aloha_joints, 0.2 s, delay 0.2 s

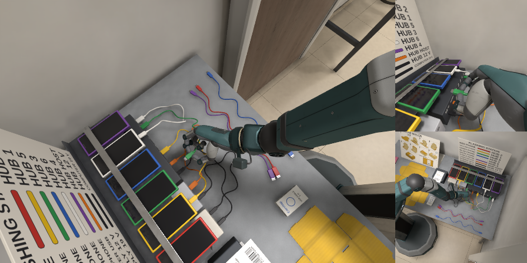R joints -43 61 102 -41 61, 514 469 155, 3 74 -67, 100 -3 1, 1, tips 17 35 106, 18 58 109, 7 45 62. Torso joints 814. Base. Camera 396 503 719, 27 -16 -95, -64 -77 -5
[-0.745, 1.063, 1.779, -0.714, 1.071, 0.01, 0.017, 0.035, 0.106, 0.018, 0.058, 0.109, 0.007, 0.045, 0.062, 0.814, 0.000, 0.000, 0.000]

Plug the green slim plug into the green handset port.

[-0.705, 1.113, 1.621, -0.607, 1.067, 0.00, 0.020, 0.054, 0.095, 0.022, 0.041, 0.097, 0.007, 0.045, 0.062, 0.815, 0.000, 0.000, 0.000]
